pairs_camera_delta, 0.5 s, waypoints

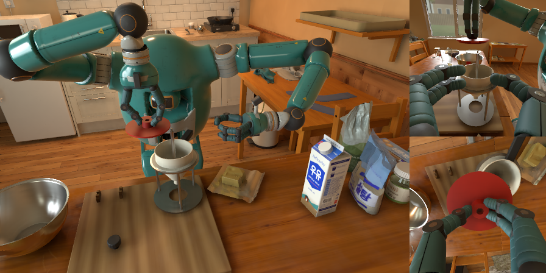R -152 -45 691, 2 86 51, 100 -7 7, 17, tips 0 -16 145, 12 17 146, -12 20 146. L 32 -27 763, -98 11 -16, -19 -48 86, 34, tips 0 27 130, 12 -25 131, -12 -25 131. Base. Camera 609, -3 -86 -50

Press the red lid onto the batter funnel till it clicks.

R: position x=+55 y=-24 z=+22 rotation rx=-0.5 ry=-6.0 rz=-3.8 grip=-14 thumb thumb_x=+0 thumb_y=+20 thumb_z=-9 index index_x=+0 index_y=-15 index_z=-6 middle middle_x=+0 middle_y=-16 middle_z=-5 | L: position x=+0 y=+0 z=-1 rotation rx=-0.1 ry=+0.0 rz=+0.0 grip=+1 thumb thumb_x=+0 thumb_y=+0 thumb_z=+0 index index_x=+0 index_y=+0 index_z=+0 middle middle_x=+0 middle_y=-1 middle_z=+0 | base forward=+0 left=+0 turn_left=+0.0
